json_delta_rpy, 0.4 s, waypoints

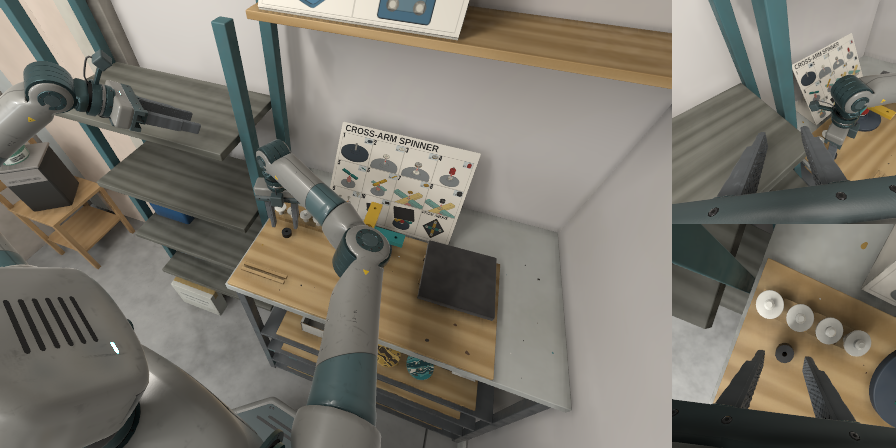R 615 203 70, 0 0 -100, 40 -92 0, 56. L 566 407 389, 73 -37 -57, -46 -89 0, 50. Camera 119 -234 851, 56 29 -77, 48 -88 2

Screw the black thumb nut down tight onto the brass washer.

{"right": {"position": {"x": 0.8, "y": -0.7, "z": -43.6}, "rotation": {"roll": -0.2, "pitch": 0.1, "yaw": 0.0}}, "left": {"position": {"x": 0.1, "y": 0.1, "z": -0.1}}}
